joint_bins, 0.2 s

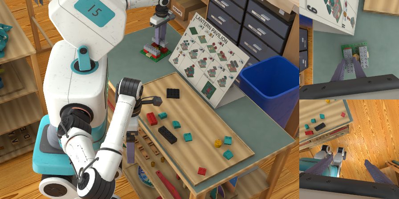R joints 133 68 -84 131 -45 111 -106, 239 -260 1063, 0 0 -100, 0 -100 0, 128. L joints 80 80 -85 59 91 -85 -67, 392 671 812, 0 0 -100, -71 -71 0, 30. Torso joints 282. Base. Camera 251 -1136 2146, 4 71 -70, 100 -2 3

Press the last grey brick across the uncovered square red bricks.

127 129 128 130 127 127 128 255 132 126 113 126 134 137 127 0 130 128 128 128
